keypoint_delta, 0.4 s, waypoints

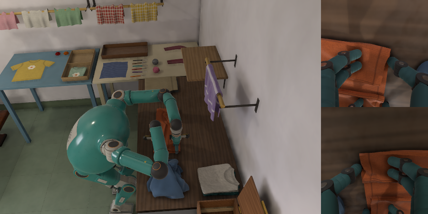R -84 1372 1114, 0 100 7, 0 -7 100, 44, tips 0 -31 146, 12 30 146, -12 30 146. L 38 1372 1118, 0 100 6, 1 6 -100, 44, tips 0 31 145, 12 -30 147, -12 -30 146. Base. Camera 2170, -3 67 74, 100 5 0

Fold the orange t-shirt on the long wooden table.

R500503499500500519500498497t500506500i500496501m500495501 L500503500500501516501499497t500496500i500505500m500505500
